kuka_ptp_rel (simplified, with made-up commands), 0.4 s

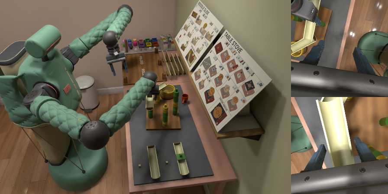R joints 108 40 -103 112 -71 70 156, 693 -50 206, -4 26 -96, 100 4 -3, 66. L joints 118 35 -84 128 -72 81 14, 519 -24 394, 20 -22 -96, -97 -15 -17, 66. Torso joints 508. Camera 769 -1113 1155, -7 75 -66, 100 6 -4

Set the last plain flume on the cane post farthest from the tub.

R: PTP_REL {A1 2.09, A2 3.33, A3 1.63, A4 0.81, A5 2.50, A6 3.27, A7 -1.81}
